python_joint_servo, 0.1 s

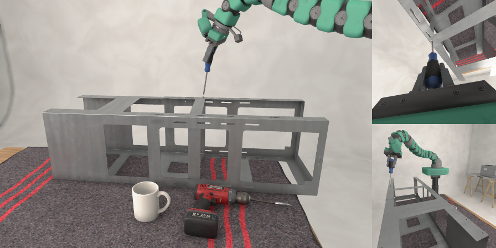R joints 87 29 -24 -6 6 29 -20, 574 -620 1169, 40 -26 -88, 34 93 -13, 29. Torso joints 476. Camera 520 536 1257, 12 -95 -30, -99 -12 0
arm.servo_j([1.525, 0.501, -0.416, -0.098, 0.097, 0.506, -0.347])
arm.gripper.move(0.029)
torso.move(0.476)

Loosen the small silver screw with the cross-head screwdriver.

arm.servo_j([1.541, 0.453, -0.444, -0.040, 0.064, 0.453, 0.099])
arm.gripper.move(0.019)
